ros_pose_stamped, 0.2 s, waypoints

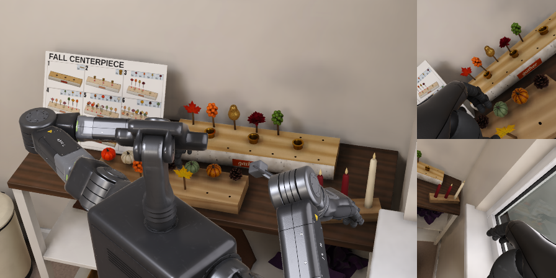R 186 -261 460, 0 0 -100, 100 0 0, 96, tips 15 -12 123, 21 106 124, 4 106 125, -13 107 122, -28 104 102. L 370 369 163, 8 5 -100, -87 -49 -10, 45, tips 15 -17 125, 24 -76 125, 6 -77 126, -10 -40 66, -22 -39 59. Base. Camera -560 -802 1446, 51 58 -63, 72 -69 -6
right_pose: {position: {x: 0.1857, y: -0.2615, z: 0.4599}, orientation: {x: -0.707, y: -0.707, z: -0.001, w: 0.000}}
right_gripper: {position: 0.0960}
right_thumb: {thumb_x: 0.0150, thumb_y: -0.0121, thumb_z: 0.1231}
right_index: {index_x: 0.0211, index_y: 0.1057, index_z: 0.1242}
right_middle: {middle_x: 0.0039, middle_y: 0.1063, middle_z: 0.1253}
right_ring: {ring_x: -0.0125, ring_y: 0.1067, ring_z: 0.1216}
right_little: {little_x: -0.0282, little_y: 0.1044, little_z: 0.1022}
left_pose: {position: {x: 0.3696, y: 0.3693, z: 0.1627}, orientation: {x: -0.861, y: 0.506, z: -0.024, w: 0.041}}
left_gripper: {position: 0.0450}
left_thumb: {thumb_x: 0.0148, thumb_y: -0.0167, thumb_z: 0.1245}
left_index: {index_x: 0.0238, index_y: -0.0765, index_z: 0.1255}
left_middle: {middle_x: 0.0060, middle_y: -0.0768, middle_z: 0.1258}
left_ring: {ring_x: -0.0095, ring_y: -0.0402, ring_z: 0.0655}
left_little: {little_x: -0.0216, little_y: -0.0393, little_z: 0.0593}
base: {forward: 0.0000, left: 0.0000, turn_left: 0.000}

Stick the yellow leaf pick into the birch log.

right_pose: {position: {x: 0.1864, y: -0.2615, z: 0.4598}, orientation: {x: -0.707, y: -0.707, z: -0.001, w: 0.001}}
right_thumb: {thumb_x: 0.0149, thumb_y: -0.0120, thumb_z: 0.1231}
right_index: {index_x: 0.0211, index_y: 0.1056, index_z: 0.1243}
right_ring: {ring_x: -0.0126, ring_y: 0.1067, ring_z: 0.1216}
left_pose: {position: {x: 0.3630, y: 0.3704, z: 0.1503}, orientation: {x: -0.864, y: 0.502, z: -0.023, w: 0.038}}
left_thumb: {thumb_x: 0.0149, thumb_y: -0.0167, thumb_z: 0.1245}
left_index: {index_x: 0.0238, index_y: -0.0760, index_z: 0.1255}
left_ring: {ring_x: -0.0096, ring_y: -0.0403, ring_z: 0.0653}
left_little: {little_x: -0.0215, little_y: -0.0394, little_z: 0.0594}
base: {forward: 0.0000, left: 0.0002, turn_left: 0.000}
